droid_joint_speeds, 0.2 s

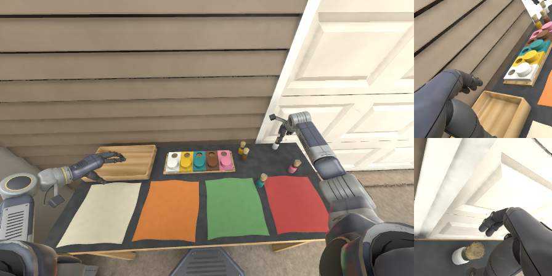R joints 44 62 -57 48 31 -59 30, 665 -453 99, 0 0 -100, 87 -50 0, 62, tips 15 8 124, 23 85 126, 6 85 126, -10 41 66, -21 39 59. L joints 96 43 -66 88 96 -77 -66, 442 386 153, 32 -27 -91, -69 58 -42, 96, tips 15 12 123, 21 -106 124, 4 -106 125, -13 -107 122, -28 -104 102. Torso joints 610. Base. Camera 114 -3 673, 70 -3 -72, -4 -100 0

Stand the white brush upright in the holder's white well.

[-0.07, -0.13, 0.00, -0.24, -0.07, 0.29, -0.02, 0.35, 0.000, 0.000, 0.000, 0.000, 0.000, 0.000, 0.000, 0.000, 0.000, 0.000, 0.000, 0.000, 0.000, 0.000, 0.000, 0.00, 0.00, 0.00, 0.00, 0.00, 0.00, 0.00, 0.00, 0.000, 0.000, 0.000, 0.000, 0.000, 0.000, 0.000, 0.000, 0.000, 0.000, 0.000, 0.000, 0.000, 0.000, 0.000, 0.000, 0.000, 0.000, 0.00]
